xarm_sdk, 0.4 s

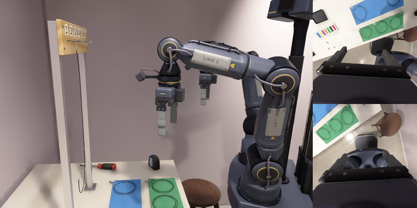R 309 6 1165, 0 0 -100, 0 -100 0, 110. L 364 401 1164, 0 0 -100, 0 -100 0, 110. Camera 175 1049 1395, 32 -92 -24, -94 -34 1
right.set_servo_cartesian([309.0, 5.5, 1164.5, 179.9, 0.1, 0.0])
right.set_gripper_position(850)
left.set_servo_cartesian([364.5, 401.4, 1164.0, 179.9, 0.1, 0.0])
left.set_gripper_position(850)

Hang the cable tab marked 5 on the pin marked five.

right.set_servo_cartesian([309.5, 5.1, 1203.8, 180.0, 0.1, 0.0])
left.set_servo_cartesian([364.7, 401.6, 1204.2, 180.0, 0.1, 0.0])
